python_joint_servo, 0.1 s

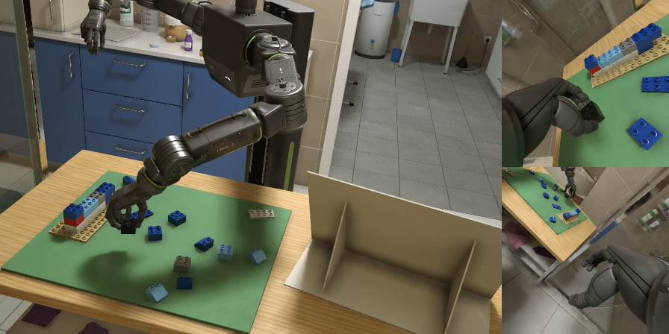R joints 110 77 -93 120 108 -65 -9, 439 -241 267, 0 0 -100, 61 79 0, 53, tips 13 6 104, 20 72 106, 6 72 105, -8 34 55, -18 33 50. L joints 85 68 -100 69 115 -43 -36, 576 454 79, -1 0 -100, -90 44 1, 26, tips 13 -18 104, 20 -57 106, 5 -57 105, -8 -34 50, -17 -33 44. Torso joints 707. Base. Camera 863 1365 742, -48 -74 -47, -86 50 9
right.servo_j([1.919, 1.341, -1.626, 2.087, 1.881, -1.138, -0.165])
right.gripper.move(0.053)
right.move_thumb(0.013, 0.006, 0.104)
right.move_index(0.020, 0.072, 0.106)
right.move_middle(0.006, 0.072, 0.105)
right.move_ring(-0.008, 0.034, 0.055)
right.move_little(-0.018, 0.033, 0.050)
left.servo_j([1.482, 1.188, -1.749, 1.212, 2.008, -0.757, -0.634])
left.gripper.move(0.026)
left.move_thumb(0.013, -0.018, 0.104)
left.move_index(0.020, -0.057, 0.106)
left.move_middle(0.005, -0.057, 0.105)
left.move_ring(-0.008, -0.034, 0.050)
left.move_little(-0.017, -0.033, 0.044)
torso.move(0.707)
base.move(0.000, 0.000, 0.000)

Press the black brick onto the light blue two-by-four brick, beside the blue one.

right.servo_j([1.897, 1.342, -1.600, 2.087, 1.878, -1.144, -0.164])
right.move_little(-0.017, 0.033, 0.050)
left.servo_j([1.525, 1.066, -1.746, 1.191, 2.020, -0.818, -0.669])
left.gripper.move(0.011)
left.move_thumb(0.015, -0.043, 0.097)
left.move_index(0.018, -0.044, 0.102)
left.move_middle(0.004, -0.046, 0.101)
left.move_ring(-0.008, -0.034, 0.048)
left.move_little(-0.017, -0.034, 0.044)
